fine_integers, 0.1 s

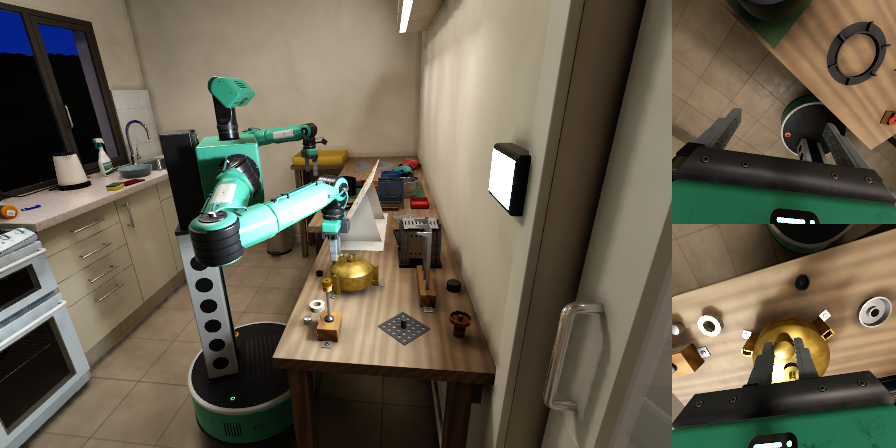R 326 -435 102, 0 0 -100, 47 88 0, 27. L 423 417 178, 0 0 -100, 15 -99 0, 110. Base. Camera 108 -1357 566, 22 91 -36, 97 -25 -5
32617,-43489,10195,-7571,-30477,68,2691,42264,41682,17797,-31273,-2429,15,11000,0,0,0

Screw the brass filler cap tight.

32623,-43462,10225,-10582,-29552,70,0,42261,41678,17796,-31270,-2429,13,11000,0,0,0
